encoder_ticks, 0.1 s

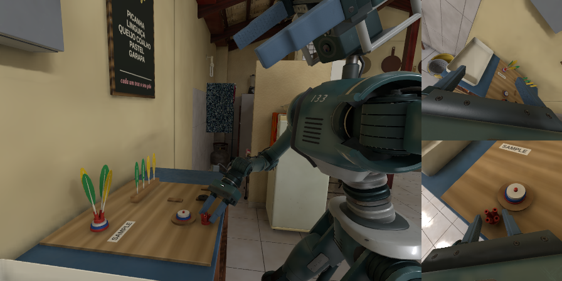R joints 27 35 -61 121 22 -57 -155, 407 -12 35, 51 53 -68, 72 -69 0, 45. L joints 87 112 -29 133 108 -80 -124, 302 378 467, 82 -3 -57, 22 -91 36, 110. Torso joints 375. Base. Camera 314 648 396, 13 -98 -16, -99 -14 3
2352,2447,1351,3425,2297,1402,288,45,3038,3317,1716,3567,3276,1138,634,110,375,0,0,2048

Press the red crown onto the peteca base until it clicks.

2368,2443,1330,3406,2292,1417,301,45,3037,3316,1719,3566,3277,1136,635,110,375,0,0,2048
